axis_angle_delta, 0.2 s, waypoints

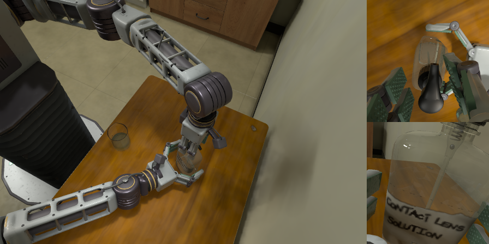R 757 106 837, 48 84 -25, 87 -50 0, 112. L 756 104 955, 0 0 -100, -15 -99 0, 52. Camera 802 -172 1524, -16 50 -85, 90 43 8

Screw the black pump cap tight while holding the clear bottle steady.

right position: -0.7 -1.2 0.4; rotation: -0.99 0.03 0.13 0.6
left position: -0.5 0.5 7.0; rotation: 0.26 0.58 0.77 0.3
